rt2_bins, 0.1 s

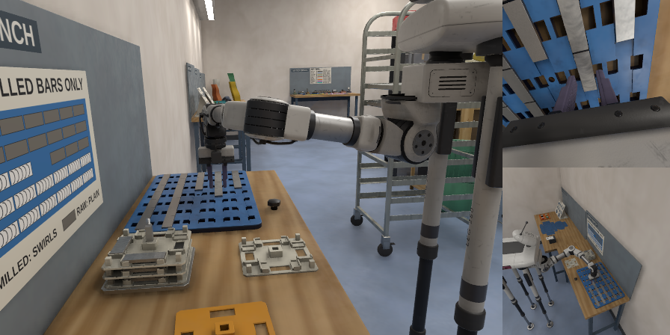R 767 -161 45, 0 0 -100, -96 -27 0, 32. Base. Camera 462 926 377, 17 -95 -24, -99 -17 -3

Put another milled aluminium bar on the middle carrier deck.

0 128 128 126 128 128 128 180 128 128 128
